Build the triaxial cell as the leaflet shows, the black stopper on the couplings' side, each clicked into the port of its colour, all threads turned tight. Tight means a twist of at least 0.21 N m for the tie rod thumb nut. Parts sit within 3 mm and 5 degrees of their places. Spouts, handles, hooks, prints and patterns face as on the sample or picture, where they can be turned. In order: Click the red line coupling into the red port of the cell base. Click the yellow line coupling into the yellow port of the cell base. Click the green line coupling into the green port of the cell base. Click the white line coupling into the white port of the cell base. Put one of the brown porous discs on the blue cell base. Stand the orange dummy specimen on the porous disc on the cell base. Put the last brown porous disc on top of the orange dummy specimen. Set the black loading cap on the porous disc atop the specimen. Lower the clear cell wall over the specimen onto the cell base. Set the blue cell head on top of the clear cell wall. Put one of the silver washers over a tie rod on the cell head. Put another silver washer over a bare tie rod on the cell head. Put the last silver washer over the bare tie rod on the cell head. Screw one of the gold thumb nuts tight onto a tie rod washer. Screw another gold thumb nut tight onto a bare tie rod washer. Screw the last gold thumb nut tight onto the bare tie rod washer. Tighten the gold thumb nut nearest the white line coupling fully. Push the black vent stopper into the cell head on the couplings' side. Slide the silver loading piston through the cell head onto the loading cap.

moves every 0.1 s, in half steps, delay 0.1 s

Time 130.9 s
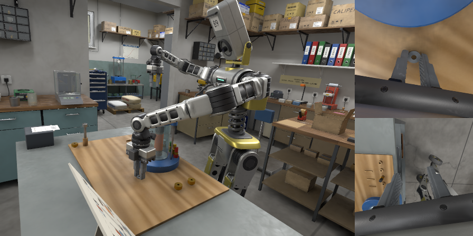C515 R461541578500600500559500581047e509508627 L469608424500600500581500441021e532524404

L498434501
L500414500
L501400502e515448489
L501392506
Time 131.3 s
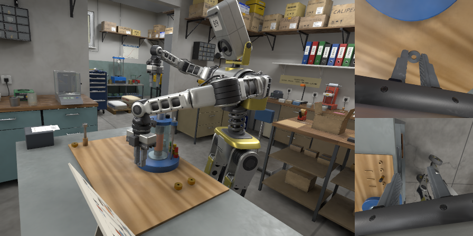C515 R461541578500600500559500581047e509508627 L469591424499600500581500441021e535516401

L502394515
L501398530
L502404543
L502410556
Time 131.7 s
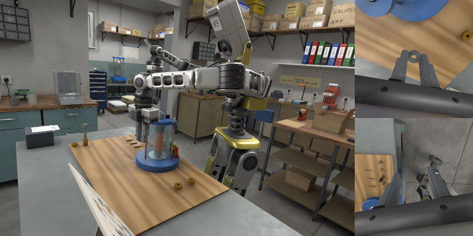C515 R461541578500600500559500581047e509508627 L470569430500600500581500441021e536506402

L504414563
L502416564
L502418559e484456528
L502432547
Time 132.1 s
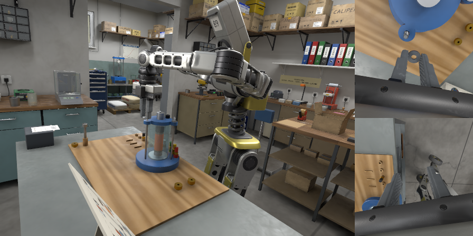C515 R461541578500600500559500581047e509508627 L470550443500600500581500441021e533497407

L502450536
L501476522
L501496513
L500514507
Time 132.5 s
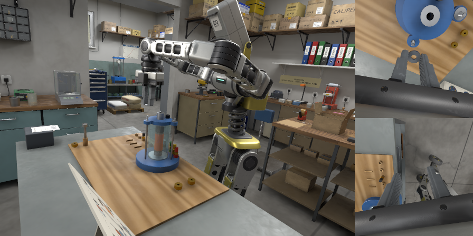C515 R461541578500600500559500581047e509508627 L471544449500600500581500441021e531494410

L499520503
L500516500
hold
hold
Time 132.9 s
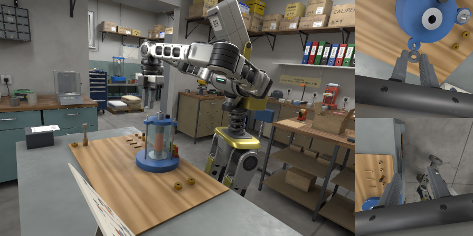C515 R461541578500600500559500581047e509508627 L471547449500600500581500441021e531495409

hold
L500512500
L500524500
L500534500
L500534500
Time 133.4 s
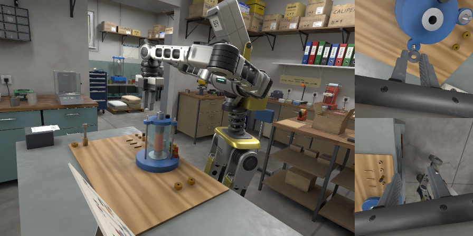C515 R461541578500600500559500581047e509508627 L471550449500600500581500441021e530497409

L500528500
L500520500
L500520500
L500526500
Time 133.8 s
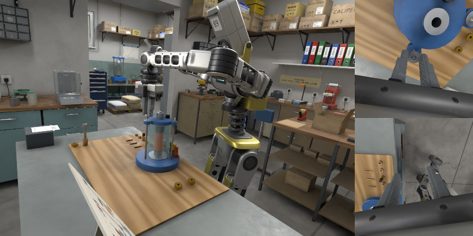C515 R461541578500600500559500581047e509508627 L471556449500600500581500441021e530499408

L500524500
L500514500
L500506500
hold
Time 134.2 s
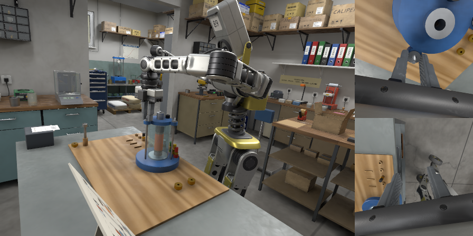C515 R461541578500600500559500581047e509508627 L471560449500600500581500441021e530501408

hold
L500502500500500500512
hold
hold
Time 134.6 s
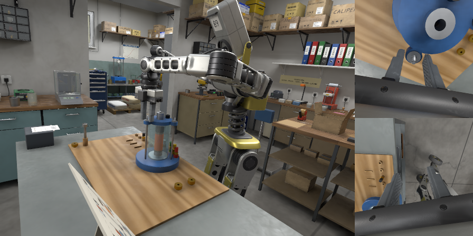C515 R461541578500600500559500581047e509508627 L471560449500600500581500441033e530501408

hold
L500492500
L500480500
L502464499
L504448495500498500500
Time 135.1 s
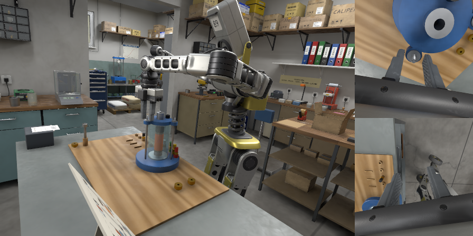C515 R461541578500600500559500581047e509508627 L471557449500600500581500441033e530499408

L513454486500496500509
L524478474500494500500
L538510462499492498500
L549536449500490500500
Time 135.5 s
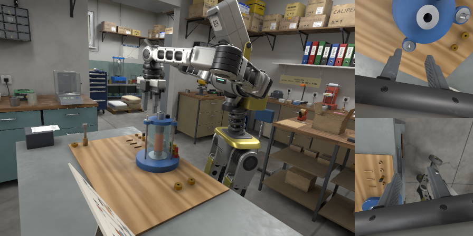C515 R461541578500600500559500581047e509508627 L474550445500600500583500444042e536498404

L555556443502490499500e560522452
L557570442500490500500
L553578444500488500500
L552582447500488500500
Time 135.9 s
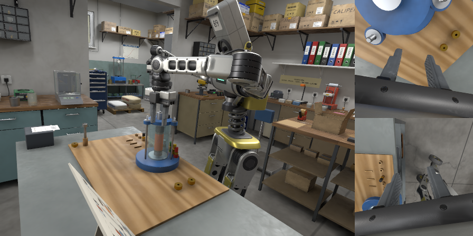C515 R461541578500600500559500581047e509508627 L486563433500600500587500450042e549504394

L552582447499490498500
L552582447499490498500
L551584445500490500500
L551584445500490500500
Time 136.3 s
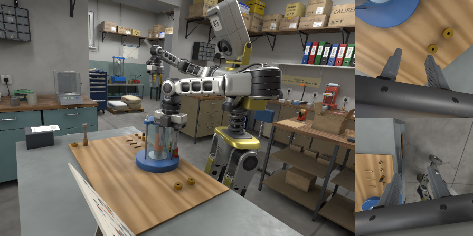C515 R461541578500600500559500581047e509508627 L497581422500600500590500457042e561512388

L547580453500490500500
L538576462500492500500
L524562474500494500500e513512495
L511544487
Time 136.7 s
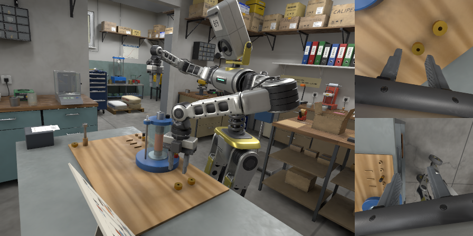C515 R461541578500600500559500581047e509508627 L507598412500600500593500463042e569517387

L500524496
L500510500
L500502500
hold
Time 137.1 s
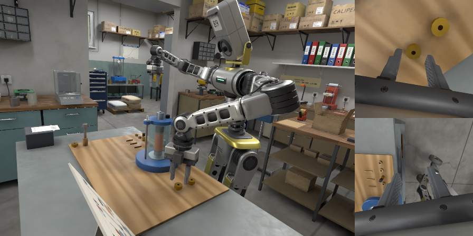C515 R461541578500600500559500581047e509508627 L507603411500600500593500464042e568517387

hold
L500506500
L500514500
L500524500
L500528500
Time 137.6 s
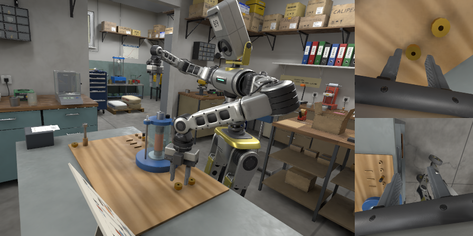C515 R461541578500600500559500581047e509508627 L507605411500600500593500464042e567518387

L498524501
L498516501
L500506500
hold
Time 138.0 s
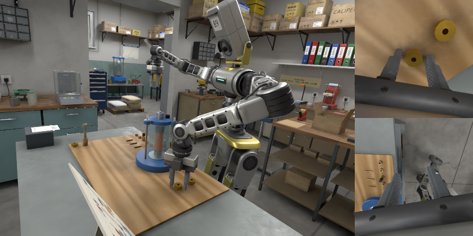C515 R461541578500600500559500581047e509508627 L507609411500600500593500464042e566519387

L500500500500500500477
L500500500
hold
hold
